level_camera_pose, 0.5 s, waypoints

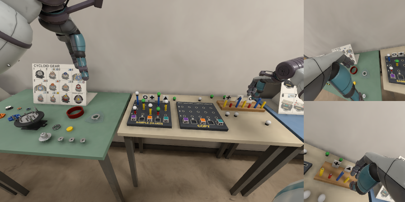R 639 391 643, 0 100 4, 29 -4 96, 18, tips 22 38 153, 33 77 155, 9 77 155. L -249 144 419, 0 100 0, 50 0 -86, 119, tips 22 14 152, 30 -130 154, 6 -130 154. Base. Camera 1352, 0 56 83, 100 0 0
R660598411500600504529496596018t500500500i500500500m500500500 L438536355500600500550500414119t500500500i500500500m500500500 B500500500

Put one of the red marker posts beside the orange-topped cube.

R670612417501600505532495594019i500499499m500501500
